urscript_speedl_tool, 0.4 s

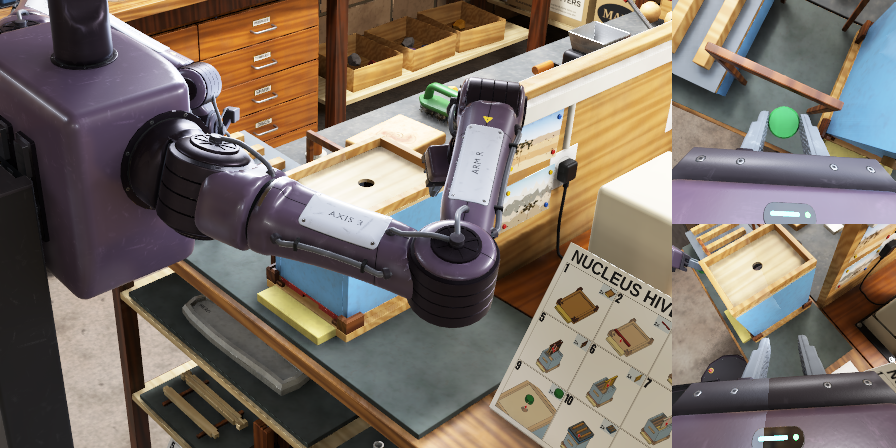R 183 778 1347, -12 76 64, 98 0 19, 35. L -170 981 1645, 23 88 41, 87 0 -49, 38. Base. Camera 1148, 1 53 85, 100 -2 0

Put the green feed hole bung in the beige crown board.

speedl(in_tool([0.000, 0.000, 0.000, 0.00, 0.00, 0.00]), a=5) # right
rq_move(174) # right
speedl(in_tool([0.069, 0.055, -0.204, -0.09, 0.00, 0.18]), a=5) # left
rq_move(254) # left
set_base([0.000, 0.000, 0.000])
